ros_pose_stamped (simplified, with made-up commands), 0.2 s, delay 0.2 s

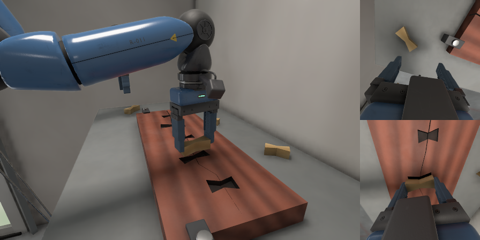R 566 -224 42, 0 0 -100, 100 5 0, 69. L 507 301 89, 0 0 -100, 0 -100 0, 94. Base. Camera 378 -546 228, 40 85 -34, 90 -44 -3
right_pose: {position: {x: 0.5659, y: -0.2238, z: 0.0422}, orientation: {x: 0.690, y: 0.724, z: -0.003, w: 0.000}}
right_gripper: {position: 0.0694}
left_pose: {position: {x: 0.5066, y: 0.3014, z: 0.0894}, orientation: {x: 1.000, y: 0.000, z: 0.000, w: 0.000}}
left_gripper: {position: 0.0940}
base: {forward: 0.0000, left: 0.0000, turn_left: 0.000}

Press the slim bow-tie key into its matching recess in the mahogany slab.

right_pose: {position: {x: 0.5660, y: -0.2249, z: 0.0234}, orientation: {x: 0.690, y: 0.724, z: -0.002, w: 0.001}}
right_gripper: {position: 0.0599}
left_pose: {position: {x: 0.5067, y: 0.3013, z: 0.0893}, orientation: {x: 1.000, y: 0.000, z: 0.000, w: 0.000}}
